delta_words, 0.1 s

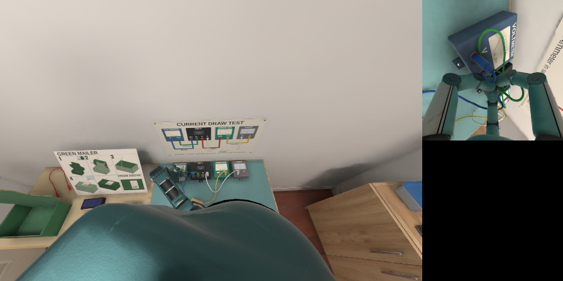R -183 822 335, 39 74 55, 56 -66 50, 5, tips 0 -4 131, 11 6 137, -13 8 138. Base. Head 31 54. Camera 887, 0 81 58, 100 0 0

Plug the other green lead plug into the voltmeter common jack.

R right 4 down 4 away 1 tipaway 0 close 5t500503499i486492488m515492488 B500500500 E500500
